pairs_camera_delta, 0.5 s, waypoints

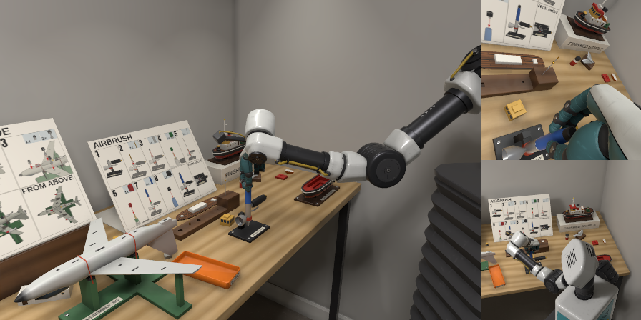R 21 74 1012, 0 95 30, -13 -30 95, 9, tips 17 33 124, 23 56 125, 6 58 125, -10 40 59, -21 41 53. Base. Camera 538, 0 -95 -31

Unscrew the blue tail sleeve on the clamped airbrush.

position x=+1 y=+0 z=+0 rotation rx=+0.3 ry=-58.2 rz=-18.8 grip=-9 thumb thumb_x=-2 thumb_y=+16 thumb_z=-5 index index_x=-2 index_y=-7 index_z=-3 middle middle_x=+0 middle_y=-9 middle_z=-4 ring ring_x=+0 ring_y=+1 ring_z=-2 little little_x=+0 little_y=+1 little_z=-2 | base forward=+0 left=+0 turn_left=+0.0
